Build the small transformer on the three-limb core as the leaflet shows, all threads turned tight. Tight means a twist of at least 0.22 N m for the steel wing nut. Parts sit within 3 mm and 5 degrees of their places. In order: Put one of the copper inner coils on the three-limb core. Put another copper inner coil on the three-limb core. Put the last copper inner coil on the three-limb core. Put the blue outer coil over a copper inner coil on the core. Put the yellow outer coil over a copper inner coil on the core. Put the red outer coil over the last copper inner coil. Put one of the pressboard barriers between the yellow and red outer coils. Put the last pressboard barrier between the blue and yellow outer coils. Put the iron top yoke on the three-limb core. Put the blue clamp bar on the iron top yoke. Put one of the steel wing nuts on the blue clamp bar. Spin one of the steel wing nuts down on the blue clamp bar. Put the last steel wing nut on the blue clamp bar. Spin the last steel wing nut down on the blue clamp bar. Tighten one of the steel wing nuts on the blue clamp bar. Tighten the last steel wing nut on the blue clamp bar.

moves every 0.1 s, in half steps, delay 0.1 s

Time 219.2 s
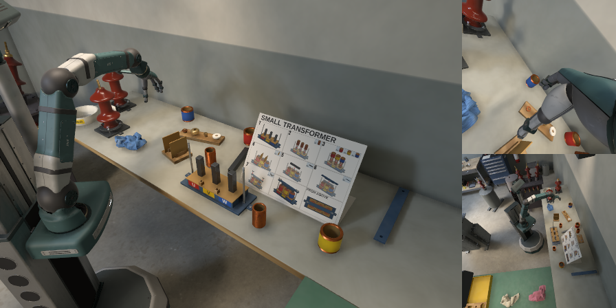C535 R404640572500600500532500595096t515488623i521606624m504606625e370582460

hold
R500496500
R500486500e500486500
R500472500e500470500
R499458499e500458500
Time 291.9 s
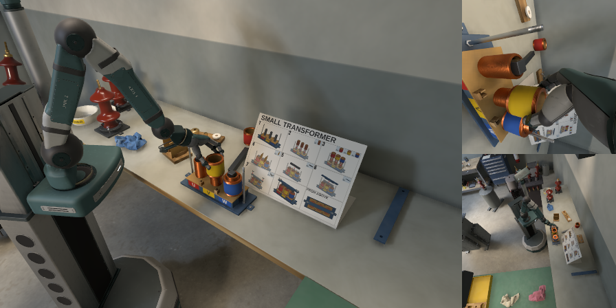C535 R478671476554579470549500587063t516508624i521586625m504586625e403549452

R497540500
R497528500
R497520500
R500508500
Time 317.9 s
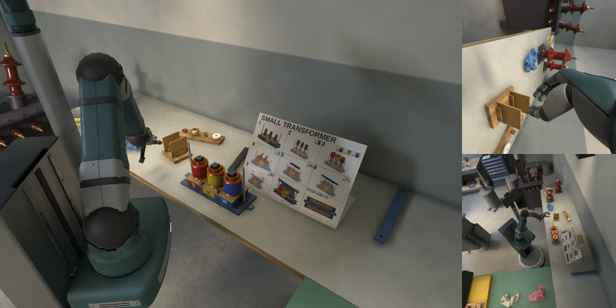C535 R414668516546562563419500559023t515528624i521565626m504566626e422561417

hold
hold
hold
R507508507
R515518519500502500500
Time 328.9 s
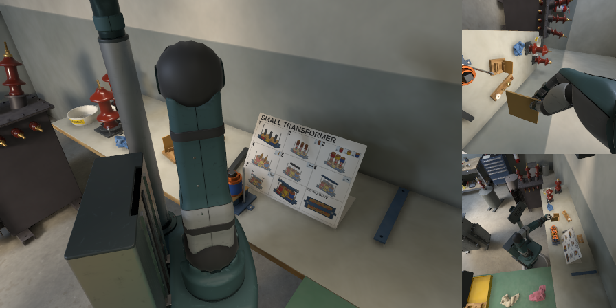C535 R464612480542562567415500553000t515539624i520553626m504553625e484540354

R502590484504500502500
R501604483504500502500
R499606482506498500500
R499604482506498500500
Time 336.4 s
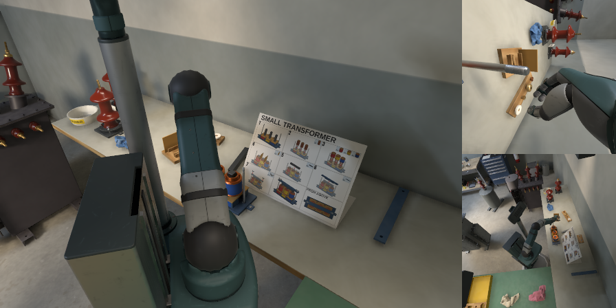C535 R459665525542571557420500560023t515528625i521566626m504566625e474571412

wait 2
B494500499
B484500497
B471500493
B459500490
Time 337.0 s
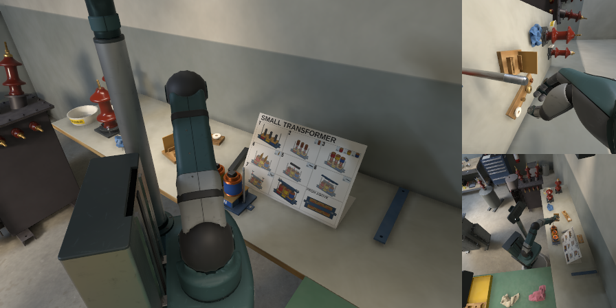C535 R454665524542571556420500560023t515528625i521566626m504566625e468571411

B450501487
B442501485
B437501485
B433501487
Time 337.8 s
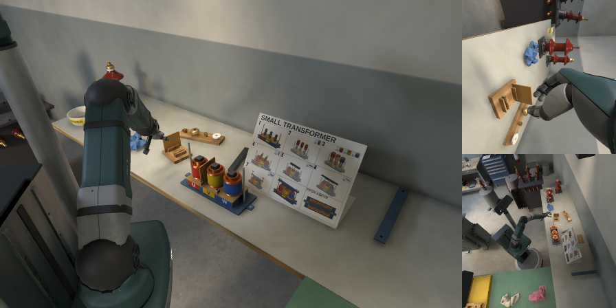C535 R420665517547571553425500566023t515528625i521566626m504566625e429571404

R503500500 B449501490
B458501492
B470500495
B482500498
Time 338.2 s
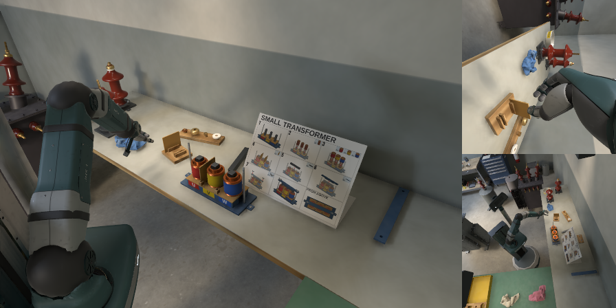C535 R405665515548571552427500568023t515528625i521566626m504566625e410571401

hold
hold
hold
hold
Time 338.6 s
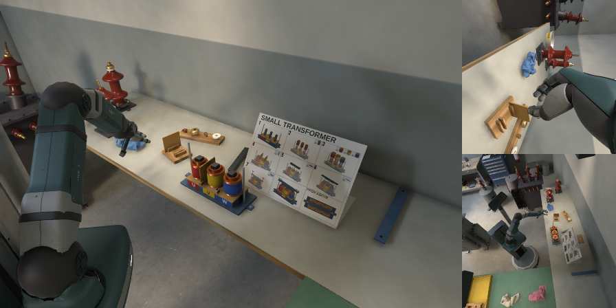C535 R403665515548571552427500568023t515528625i521566626m504566625e406571401

hold
hold
R501500516
R500500533
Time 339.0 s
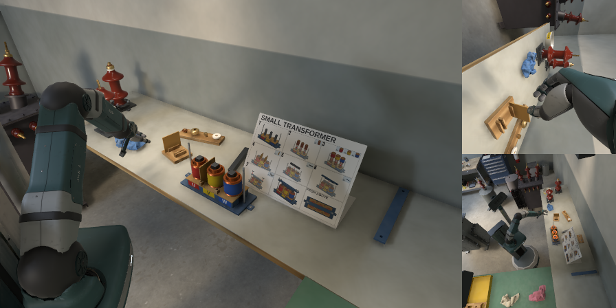C535 R403665516548571552427500568023t515528625i521566626m504566625e405572402

R501502557
R503502571500502500500
R502502564
R501500545
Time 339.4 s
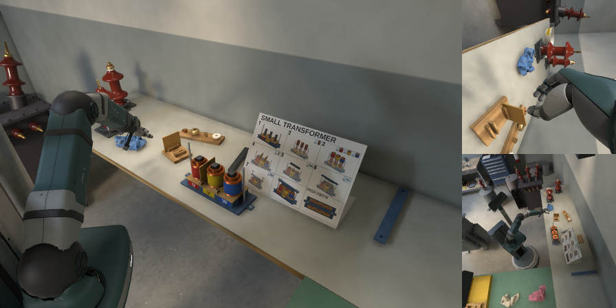C535 R404666527549571551427501569023t515528625i521566626m504566625e405578407

R499498523
hold
hold
hold
hold
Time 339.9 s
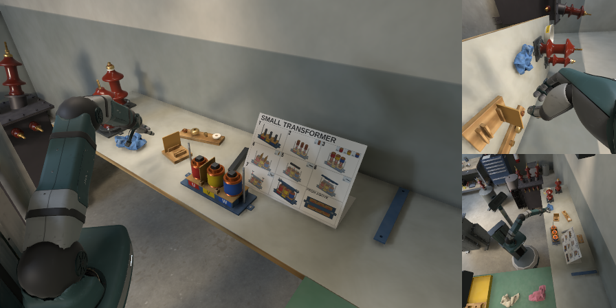C535 R404666532549571551427500569023t515528625i521566626m504566625e405583410

R507510507
R517522515500502500500
R529540525500504500500
R537550534501506501500
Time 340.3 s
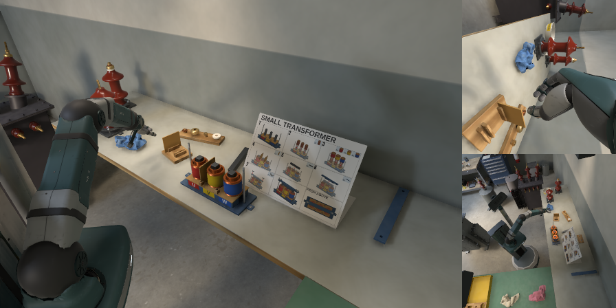C535 R406669534549571550428500570023t515528625i521566626m504566625e406586411

R538554538501506501500
R536550535500506500500
R526538525
R517524515501502499500
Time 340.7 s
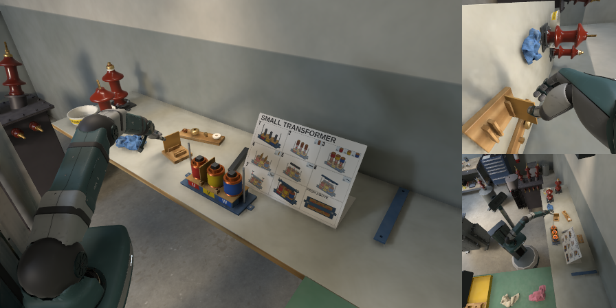C535 R414680541551571548431500573023t515528625i521566626m504566625e409602418

R510510507
hold
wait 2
Rt500506500i500493500m500495500
hold
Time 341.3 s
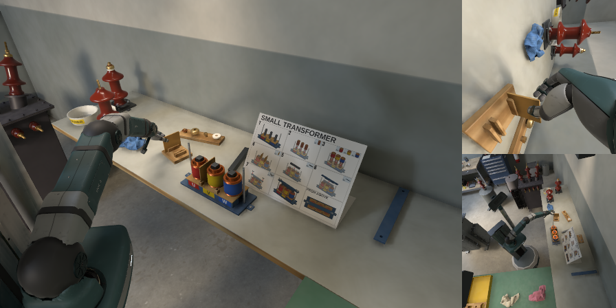C535 R415682542552571548432500573023t515528625i521566626m504566625e410604418

Rt500506500i500493500m500495500
Rt500505500i500493500m500495500
Rt500505500i500493500m500495500
Rt500505500i500493500m500495500
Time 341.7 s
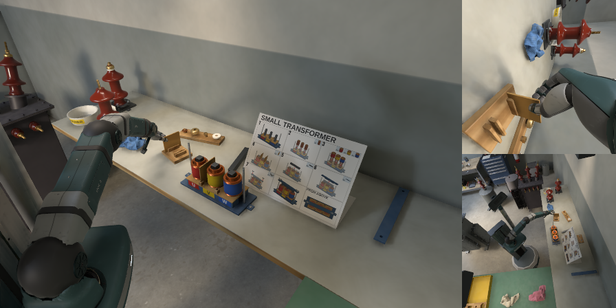C535 R415682542552571548432500573010t515534625i521558626m504560625e410604418

Rt500505500i500494499m500495500
Rt500501500i500497499m500495500
Rt500503499i500495499m500499500
Rt500509497i500492498m500499499
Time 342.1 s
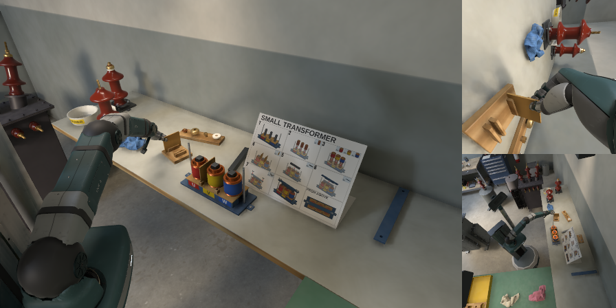C535 R415682542552571548432500573002t515537625i521553626m504553626e410604418

Rt501515495i499488496m500498498
Rt501518493i499486494m500496497
hold
Rt502518493
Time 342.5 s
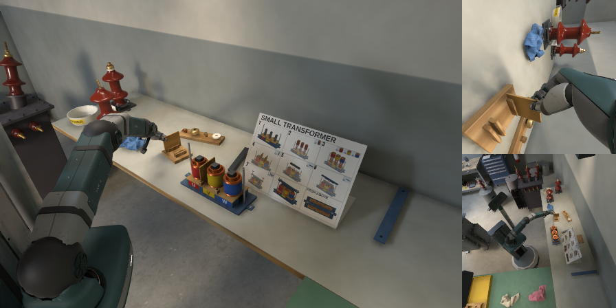C535 R415682542552571548432500573000t515538625i522552626m504553624e410604418

Rm500496499
Ri497486495
hold
hold
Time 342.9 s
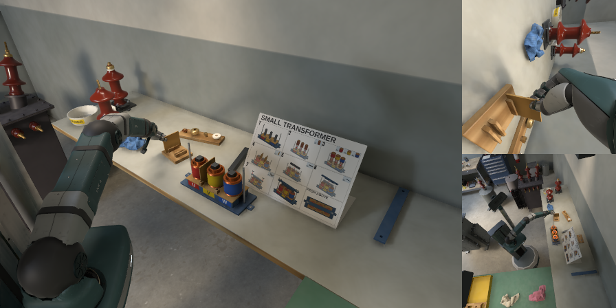C535 R415682542552571548432500573000t516539624i523552626m504553625e410604418

hold
R500502500
hold
hold
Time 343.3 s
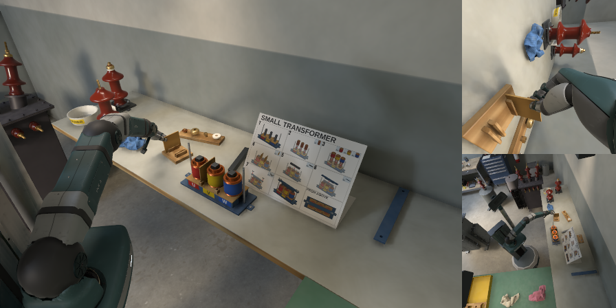C535 R415682542552571548432500573000t516538625i523551626m504553625e410604418

R501488499
R500472497
R498452486
R491442470
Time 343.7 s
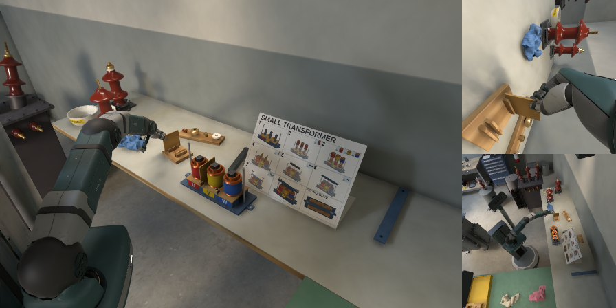C535 R415677541552571548432500573000t516538625i523551626m504553625e410599417

R486440447500498500500
R482446432
R481450424500496500500
R481454427
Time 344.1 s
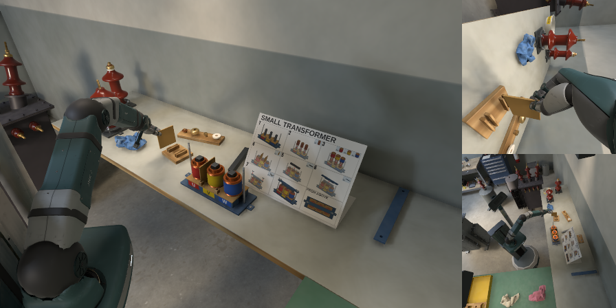C535 R412667531551571549431500572000t516538625i523550626m504554625e409585411

R485464446
R491476464497498500500
R496488481t503519494m501495497
hold
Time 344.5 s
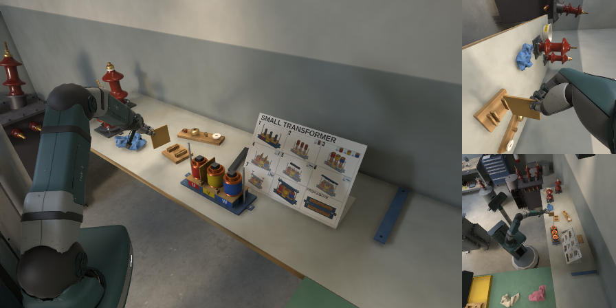C535 R409660520550571550429500571000t516538625i523550626m504554625e408572402

hold
hold
hold
hold
B506500500
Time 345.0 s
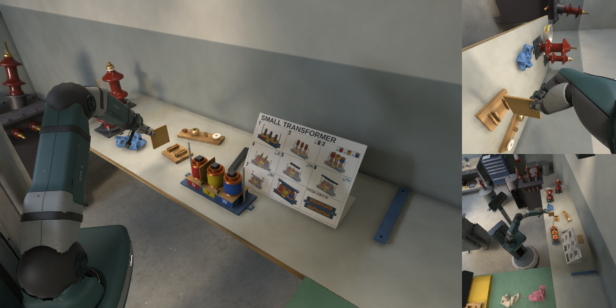C535 R409660520550571550429500571000t516538625i523550626m505554625e408572402

B516500500
B528500501
B539500501
B550500502
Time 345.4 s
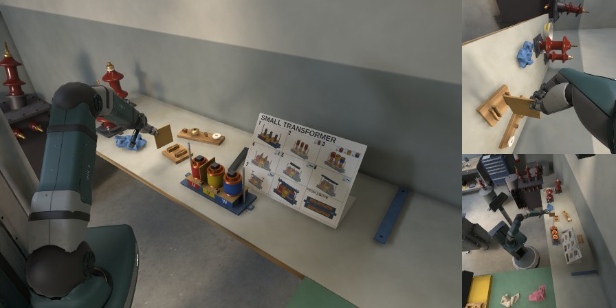C535 R417660521550571550429501571000t516538625i523550626m505554625e418572403

Rt504519492i496487494 B557500502
B563500503
B567500502
Rt504518493i500487495 B569500502
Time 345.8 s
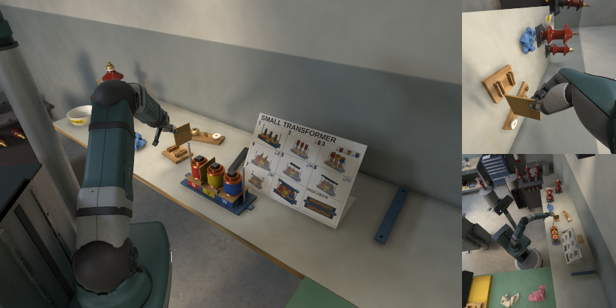C535 R440660523550571550429500570000t516539625i519552626m505553625e443572405

B569500502
B567500502
B562500502
B555500502
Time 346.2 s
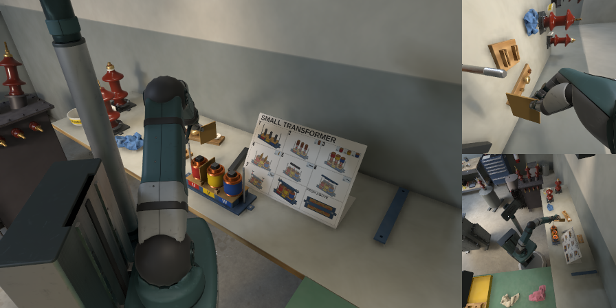C535 R468660525550571550429500570000t516539625i520552626m505553625e470572407

B547500501
B538500501
B526500501
B514500501
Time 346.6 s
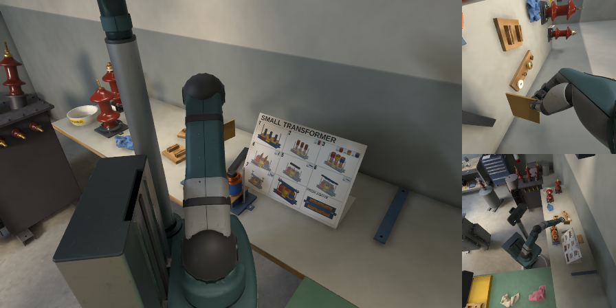C535 R486660527549571550428500570000t516539625i520552626m505553625e486572409

hold
hold
hold
hold
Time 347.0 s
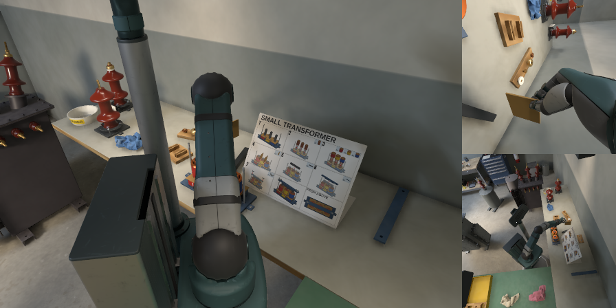C535 R487660527549571550428500569000t516539625i520552626m505553625e487572409

R496494479 B500500500
R493488454503500500500t502518493i499486494m500496498
R488480423506498503500
R486476401506498503500
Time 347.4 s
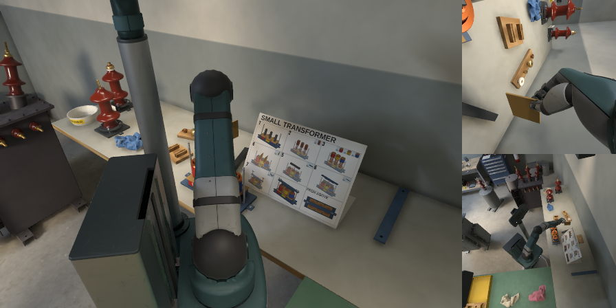C535 R486658521549570552428499569000t516539624i519552626m504553625e487565403

R485474388506498503500
R487472384506498503500
R490472384506498503500
R492472384505500506500
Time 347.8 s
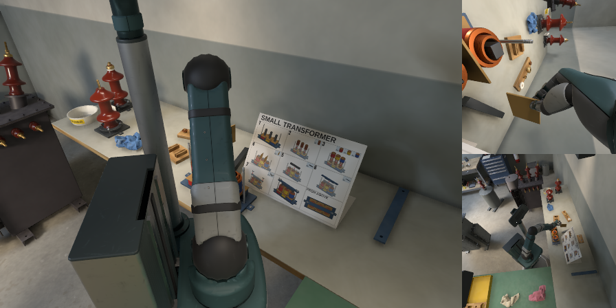C535 R482653499546569556427494568000t516539624i519552626m504553625e487552387

R492474384505500506500
R494474382506498503500
R495480384504498502500
R498488392503498503500
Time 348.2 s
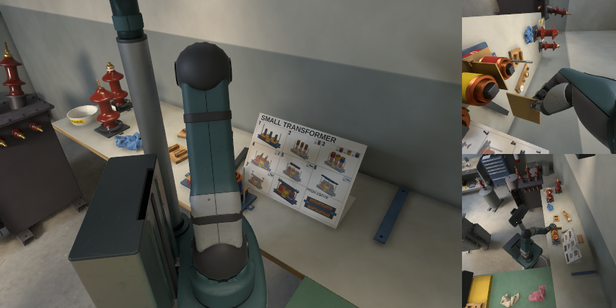C535 R481648478544568559426489567000t516539624i519552626m504553625e487545372

R499512429
R501532469t501518494i501486495m500497499
R502532493500500500500
hold
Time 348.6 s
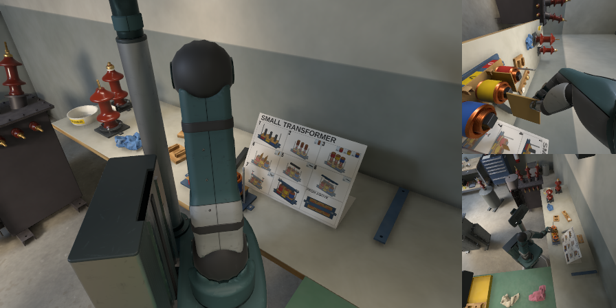C535 R480650462542567561426487566000t515539624i519553626m504553625e488543363

hold
hold
hold
hold
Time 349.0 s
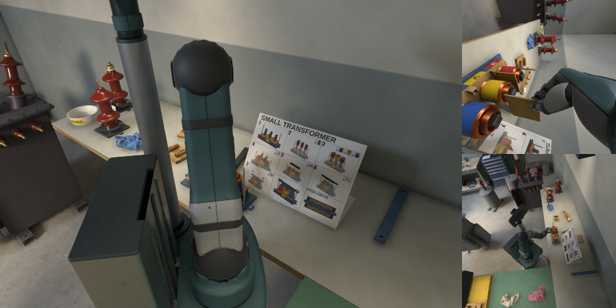C535 R480651462542567561426487566000t515539625i520552626m504554625e488543365

hold
hold
R497504497502496496500
R495512494502494490500
R495530494502492490500
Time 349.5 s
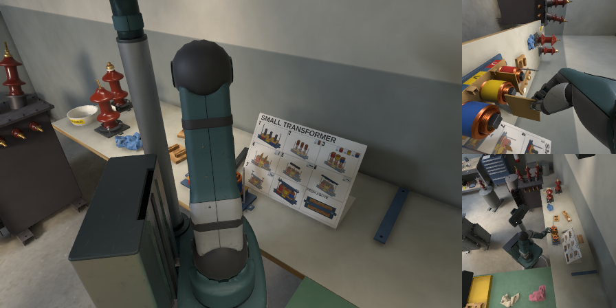C535 R480652462543566562425488565000t515539625i520552626m504554625e488543365

R496548496502494493500
R497562497
R499566499
R500558500
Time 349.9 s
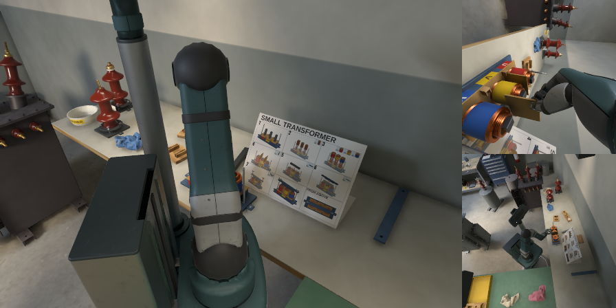C535 R479662461543564564422491562000t515539625i520552626m504554625e486546375

R500546500
R501526499
hold
hold
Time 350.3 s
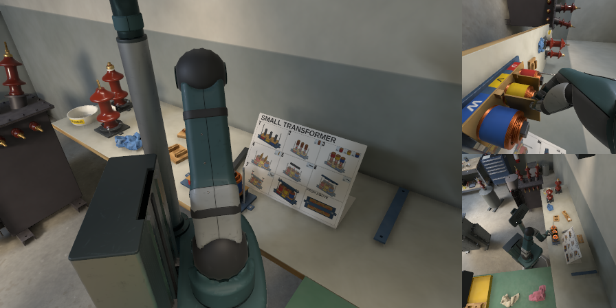C535 R479670461543563564422491562000t515539625i520552626m504554625e484552386

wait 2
R500506500
R500510500503500500500
R501514501
R503514500
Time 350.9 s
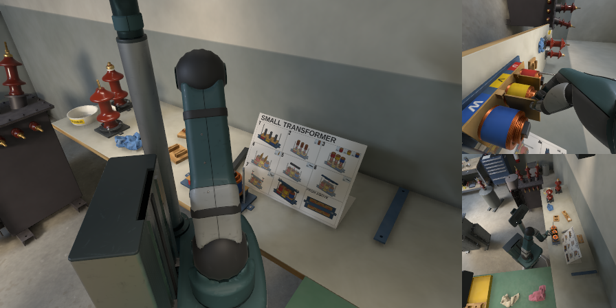C535 R479671461543563565422490562000t515539625i520552626m504554625e484553388

R501514499499502501500
R501514501
R503512503497502503500
R503510503496504504500t503519492i500488495
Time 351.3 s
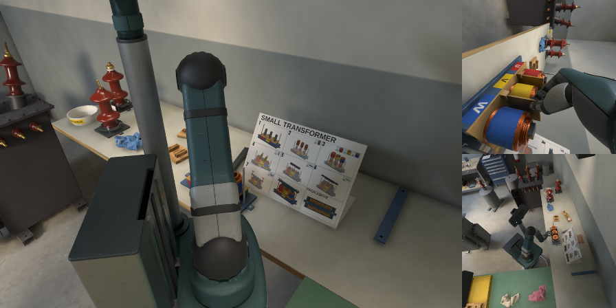C535 R480674461543564564423490563000t515539625i520552626m504554625e484555390

R501506501
hold
R501502499m500495497
hold
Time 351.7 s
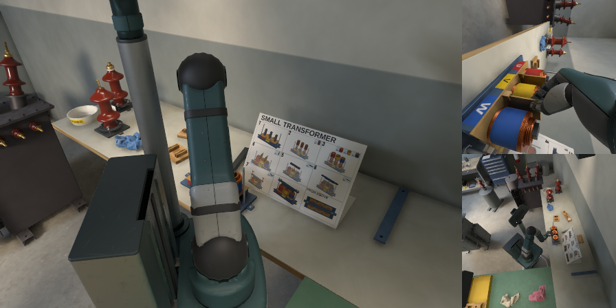C535 R480675462543565562424489564000t515539624i521552626m504554626e484555391

Rt502514495i499490496m500496498
Rt501505499i500497499m500499500
Rt500499500i500501500m500501500
Rt500497500i500503500m500503500
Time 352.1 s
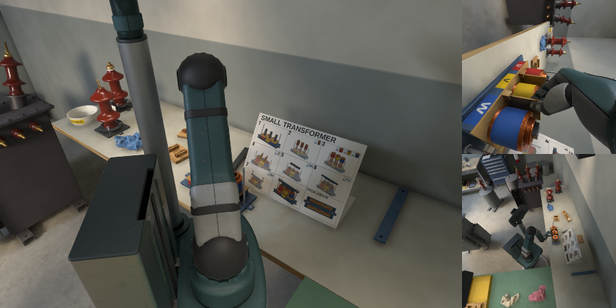C535 R480675462543565562424489564000t515538625i522553626m504555626e484555391

Rt500495500i500507501m500505500
Rt501494499i500512500m500506500
Rt501497500i500507499m500503500
Ri500502499
